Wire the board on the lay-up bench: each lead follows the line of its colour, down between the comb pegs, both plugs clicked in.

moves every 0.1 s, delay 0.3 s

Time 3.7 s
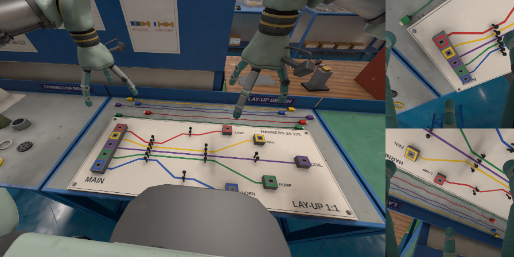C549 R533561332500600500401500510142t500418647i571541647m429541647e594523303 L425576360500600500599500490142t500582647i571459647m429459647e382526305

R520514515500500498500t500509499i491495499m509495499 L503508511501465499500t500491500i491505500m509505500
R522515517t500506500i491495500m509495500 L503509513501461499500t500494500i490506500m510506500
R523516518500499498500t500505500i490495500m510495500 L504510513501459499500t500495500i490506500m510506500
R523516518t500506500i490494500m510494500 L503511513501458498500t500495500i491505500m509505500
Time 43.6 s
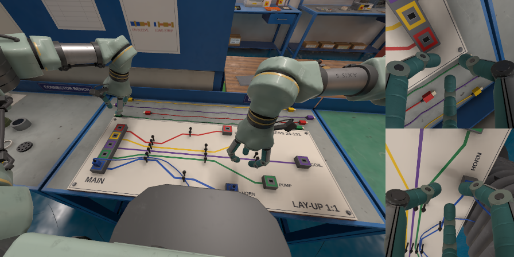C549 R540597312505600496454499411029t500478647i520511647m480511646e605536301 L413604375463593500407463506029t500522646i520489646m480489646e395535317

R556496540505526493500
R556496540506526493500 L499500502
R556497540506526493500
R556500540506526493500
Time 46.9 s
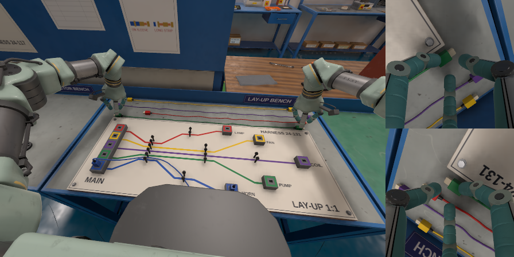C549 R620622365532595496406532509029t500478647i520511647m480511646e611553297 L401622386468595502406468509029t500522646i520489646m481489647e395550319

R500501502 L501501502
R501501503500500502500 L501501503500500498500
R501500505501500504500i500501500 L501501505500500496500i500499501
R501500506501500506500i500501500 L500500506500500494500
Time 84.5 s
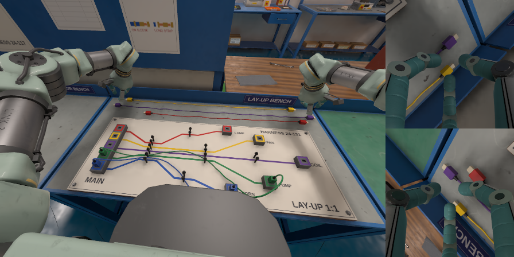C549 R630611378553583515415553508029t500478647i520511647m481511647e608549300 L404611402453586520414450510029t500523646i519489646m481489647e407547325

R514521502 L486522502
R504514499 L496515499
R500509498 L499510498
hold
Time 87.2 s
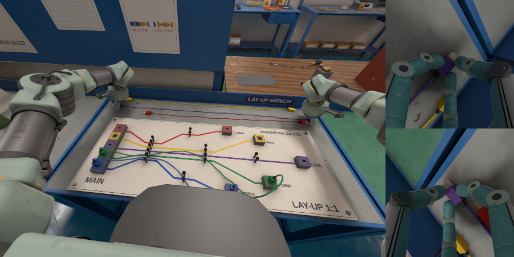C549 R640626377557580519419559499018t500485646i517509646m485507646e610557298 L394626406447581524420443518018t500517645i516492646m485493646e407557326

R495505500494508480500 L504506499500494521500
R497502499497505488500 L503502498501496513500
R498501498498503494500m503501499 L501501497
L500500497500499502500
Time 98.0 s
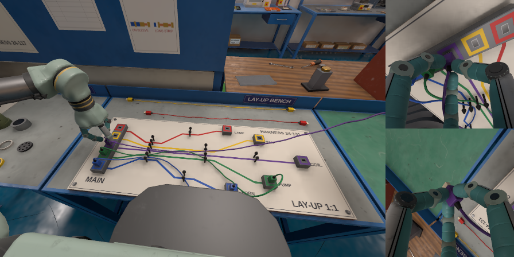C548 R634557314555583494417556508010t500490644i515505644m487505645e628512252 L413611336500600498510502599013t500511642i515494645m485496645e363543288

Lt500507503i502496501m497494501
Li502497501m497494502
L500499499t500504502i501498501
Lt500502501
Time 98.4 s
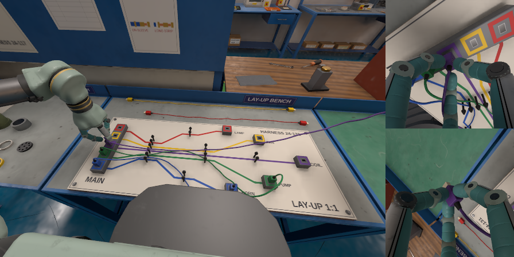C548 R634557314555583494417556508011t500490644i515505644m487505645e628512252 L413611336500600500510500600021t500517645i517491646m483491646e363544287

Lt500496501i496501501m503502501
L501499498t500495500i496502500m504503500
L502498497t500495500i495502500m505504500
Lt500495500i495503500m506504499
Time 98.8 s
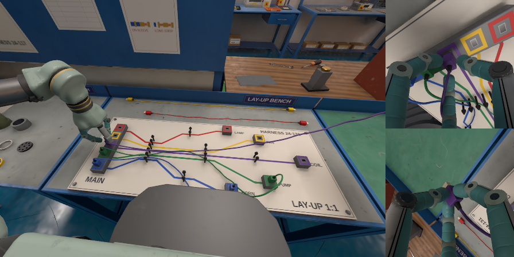C548 R634557314555583494417556508011t500490644i515505644m487505645e628512252 L413611336500600500510500600024t500519647i517490647m482488647e363544287

Lt500495500i496503500m505504499
L501499499t500499499i499501499m502501499
L500499500t500495498i494504497m507504497
L499501502t500491495i488507493m512507493
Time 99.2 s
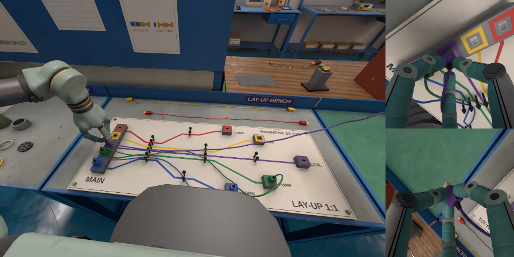C548 R634557314555583494417556508011t500490644i515505644m487505645e628512252 L413611336500600500510500600010t500512647i511493647m488493647e363544287

L498503503t500487494i482510490m518510490
L498505503
L498508503
L498511503m518510489
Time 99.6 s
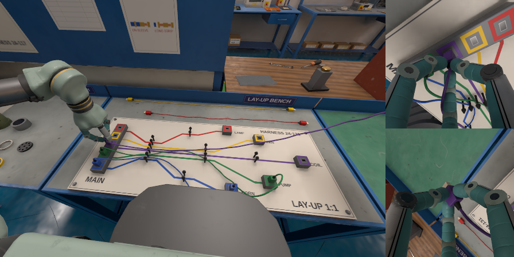C548 R634557314555583494417556508011t500490644i515505644m487505645e628512252 L413611336500600500510500600007t500508645i511494647m488493647e363544288

L497513503i482510489
L498513501
Ri475496485 L499513500
L499513500
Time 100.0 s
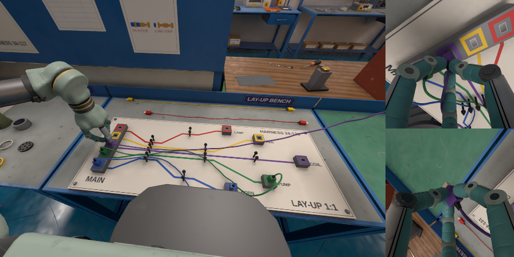C548 R634557314555583494417556508011t500490644i515505644m487505645e628512253 L413612337500600500510500600007t500507645i511493647m488493647e363544288

hold
hold
hold
R502504500i476496486m523496487 L499507499t500492495i482510489m517510490
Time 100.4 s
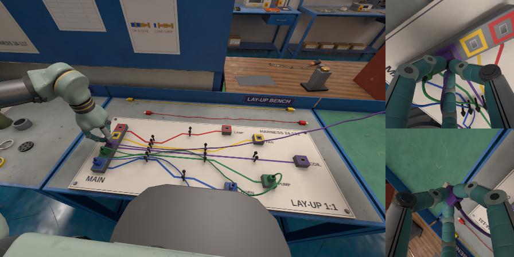C548 R634557315555583495417556508011t500490644i514505644m487505645e627512253 L413613338500600500510500600008t500507645i512493647m488493647e363544289

R505510500t500501500i477496488m522497488 L499502498t500497498i488507494m511507494
R510519499t500499500i479497488m522498488 L499498499t500506500i498501498m501501498
R514523498i479497489m521498489 L500496501t500511502i504497500m495498500
R517527497i480497489 L500492507t500511502i505497500m495497500
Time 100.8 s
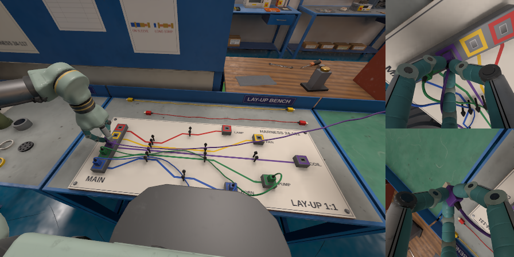C548 R635559315555583494417556508011t500490644i515505644m487505645e628513253 L413613337500600499510501600008t500508645i512493647m488493647e363544289

R518528496m520498490 L502486513501499500500i505497500m495497500
R518529496i480497490 L506476518503494502500t500502500i502499500
R517528496m519498490 L510468521505489504500m497498501
R515524497 L512465518507484506500m500500501
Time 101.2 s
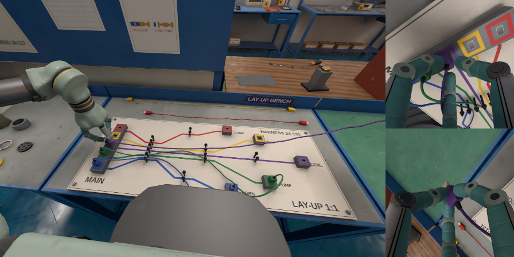C549 R640567313555583494417556508011t500489644i515505645m487505645e632519250 L413611338500600500510500600022t500519647i516491647m484491646e364543288

R512518498 L512467512507483506500m501501500
R507510498i481497490 L509477506505487504500
hold
R500500498501500499500
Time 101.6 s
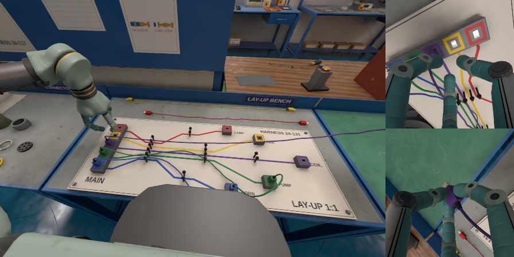C548 R645576313555583494417556508012t500489644i515505645m487505645e634525249 L416601345494600506495494600023t500519646i517490646m482490647e368538293

hold
hold
R500498499500500500500
hold
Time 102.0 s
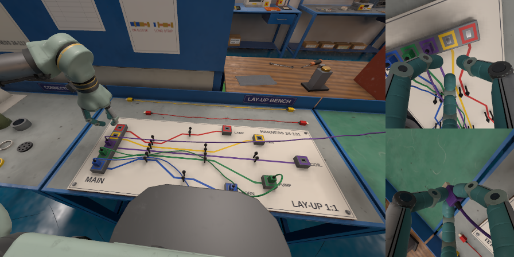C548 R646577313556583495418556508012t500489644i515505645m487505645e635527248 L417598346492599507489492599023t500519646i517490646m483490646e369537295

hold
R499499499
hold
L501499498501499500500t500496500i497502500m503502500
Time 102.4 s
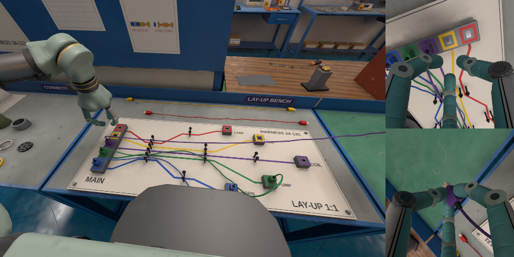C548 R646577313556583495418556508012t500489644i515505645m487505645e635527248 L417598346492599507489492599023t500519646i517490646m483490646e369537295

R500498499 L507498496503493502500i496502500m504502500
R501498499 L516498493506486505500t500496500i496502500m504502500
L527497490509478508500t500496500i496502500m504502500e519490521
R502499499 L535497488511472510500t500496500i496503500m504502500e529486530
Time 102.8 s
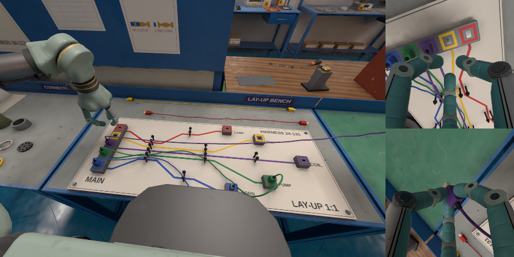C548 R646577313556583495418556508012t500489644i515505645m487505645e635527248 L418598345491599509486490598016t500516646i514492647m486492647e369537295

R503499499 L539496486513468510500t500496500i496503500m504502500
L541496485514466511500t500496500i496503500m504502500
R502499499 L541496485514465511500t500496500i495502500m504503500
R502498499 L541497486514465511500t500496500i495502500m504503500
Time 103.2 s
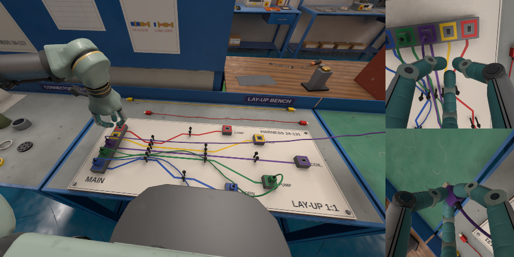C548 R647577313556583495418556508012t500489644i515505645m487505645e635527248 L427597343479597515462478590008t500512646i510494647m489494647e377533303

L541497486514465511500t500495500i496502500m505503500
R502498498 L541497486514465511500t500498499i497502498m503502498
L541497486514465511500t500495497i493504496m506503496
R502498498 L540497486514466511500t500495497m507504496e573496526
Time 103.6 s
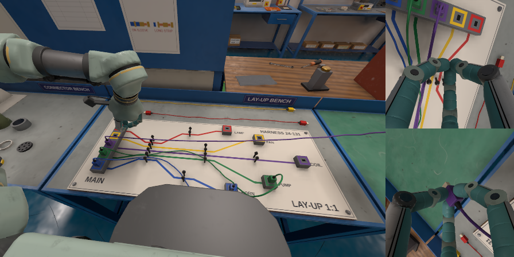C548 R647577313556583495418556508012t500489644i515505645m487505645e635527248 L440596338460590518436459564000t500508647i507496648m493496648e396529317

L538500487514467510500t500495498e570497520
R501498499 L534503488512470509500e564497514
L526512491509478507500e549503510
L516522494505487504500
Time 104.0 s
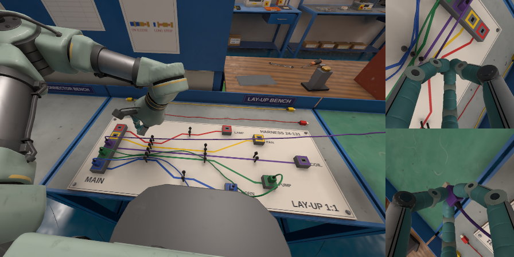C549 R648577313556583495418556508012t500489644i515505645m487506645e634527248 L453595334443581512424442529000t500507647i506496647m493496647e419527326

L508532497503494502500
R497498499 L503536498501498500500
R494498499m519497490 L501538499
R492498499 L500538499t500491496i488507493m512506493
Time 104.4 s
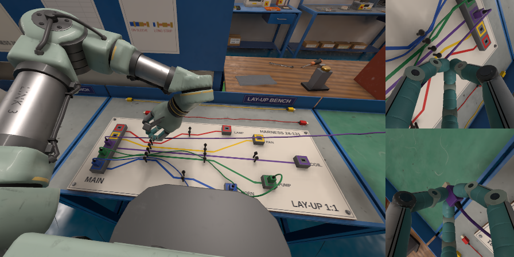C548 R648577313556583495418556508012t500489644i515506645m487506645e634527248 L460601331436576506424435508000t500507647i506496647m493496647e432530329

R489498500 L500537499t500486493i482510489m517510489
R488500500 L501536499t500486492i481511488m518510488
R490509500 L502529498
R496521499 L503522498
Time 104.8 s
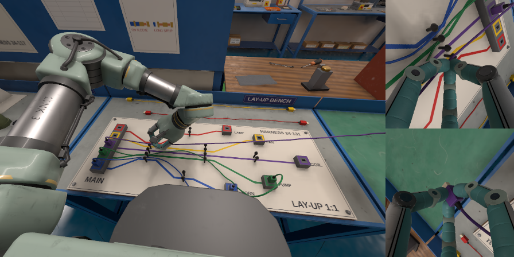C549 R646577313556583495418556508012t500489644i515506645m487506645e634526248 L461615331436576506424435508000t500506647i505497647m494497647e434540331

R503534498 L503513499
R507543498
R509549498 L501502499
R508552498
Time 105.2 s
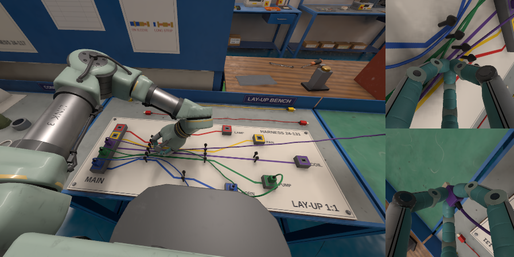C549 R645583313556583494418556508012t500489644i515506645m487506645e635529250 L462622331436576506424436508000t500506647i505497647m494497647e436547332

R506552498 L499500499
R503548498
R494536499
R484522500
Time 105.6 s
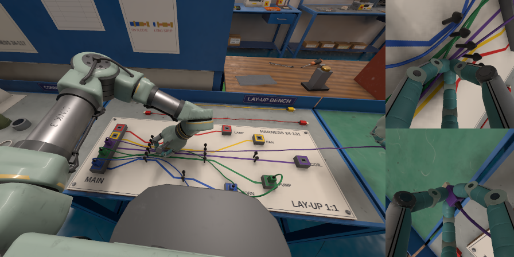C548 R647600313556583494418556508012t500489644i515506645m487506645e636537250 L462623331436576507424436508000t500506647i505497647m494497647e436548332

R478508501
R479500501
R485497500 Li482510487
hold
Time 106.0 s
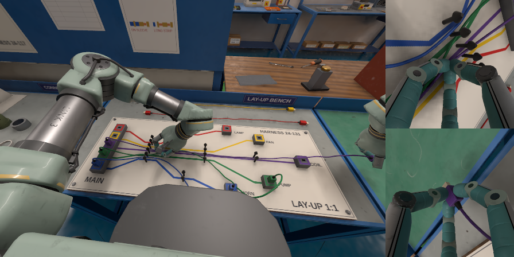C549 R644610313556583495418556508012t500489644i515505645m487505645e636541253 L462623331436577507424436508000t500506647i505497647m494497647e436548332

hold
hold
hold
hold
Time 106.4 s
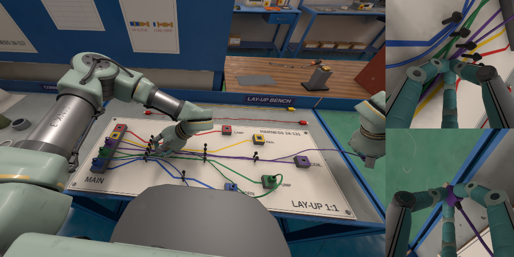C549 R641610313556583495418556508012t500489644i515505645m487505645e636540255 L462623331436577507424436508000t500506647i505497647m494497647e436548332

hold
R498497499
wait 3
R494497498497495504500 L498487499
R490495497493489508500 L497475499
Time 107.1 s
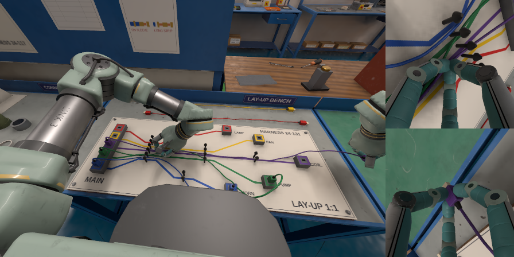C549 R641609314556583495418556508012t500489644i515505645m487505645e636540255 L462623331436577507424436508000t500506647i505497647m494497647e436548332

R483493495489481514500 L492460500
R479492494486476518500 L485455500
R476491494485473520500 L468460502
R475491494484473521500e501502498 L452472503
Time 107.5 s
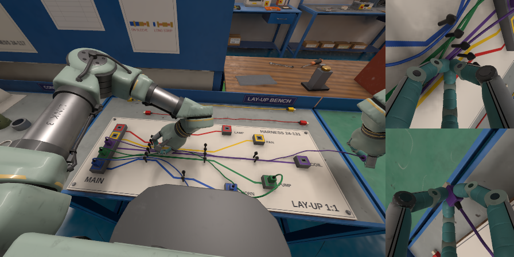C549 R638609313550586495413550497012t500489644i515505645m487505645e636540253 L461617331436577507424436508000t500506647i505497647m494497647e435543332

R475491494484472521500m519496490e500502501 L437485505t500492496i489506493m510506494
R475492494484472521500 L433496506t500497498i495503497m505503497
R476492494484472521500 L444511504m504503497
R476492495484472521500 L461525502t500497498i495503497
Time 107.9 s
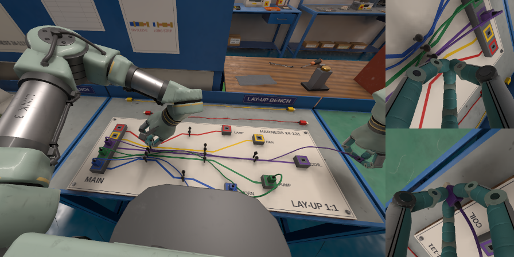C548 R630607311531595491411526463012t500489644i515505645m487505645e636540252 L449607333436577507424436508000t500506647i505497647m494497647e421533328

R475492495484472521500 L479536501
R475493497484472521500 L490539500t500496498
R474494500484472521500e490496529 L495535500t500491496i489506493m511506494
R472495504484472521500 L498526499t500486493i483510488m517509489
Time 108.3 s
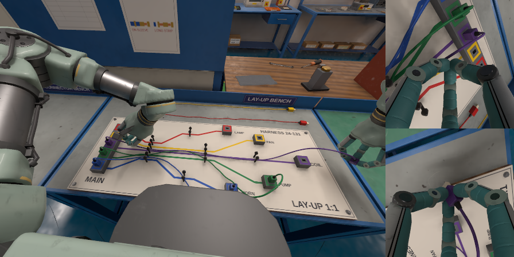C548 R622605310512597480425496434012t500489644i515505645m487505645e636538254 L434613334436577506424436508000t500508647i506496647m493497647e409536325

R469497509484472521500 L498515499t500486492i482510487m518510488
R467498514485472521500 L498503499t500486492m518510488
R466499517485472521500 L499482501i482510488
R466501519485473520500 L502462503
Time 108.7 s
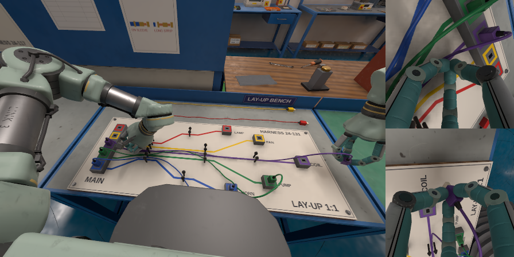C549 R613604310498593464453467418012t500489644i515505645m487505645e632537264 L433623334436576506424436508000t500507647i505497647m494497647e409544326

R467508521488478516500t500501500 L503446504
R470516522492485511500 L504443504
R479521517496492506500 L502457502
R489520509
